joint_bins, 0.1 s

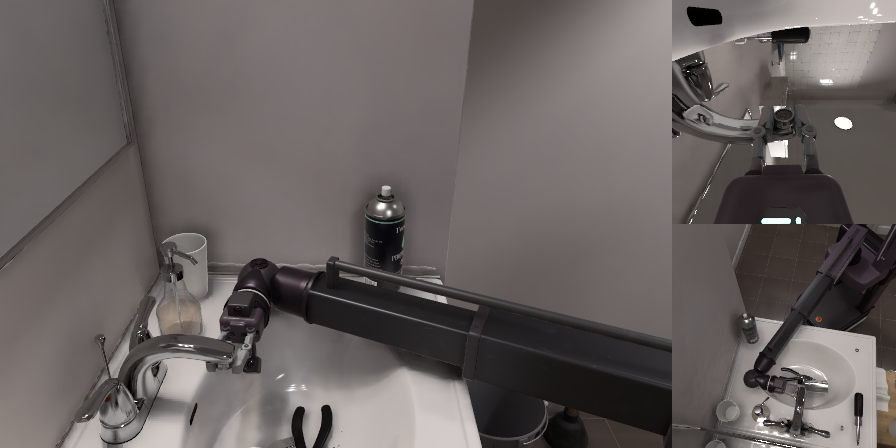R joints -22 226 223 -89 109 90, 784 496 925, -65 76 1, -76 -65 0, 22. Torso joints 423. Camera 272 774 1423, 65 -60 -46, -68 -73 0

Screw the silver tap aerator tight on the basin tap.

128 128 128 128 129 128 145 128
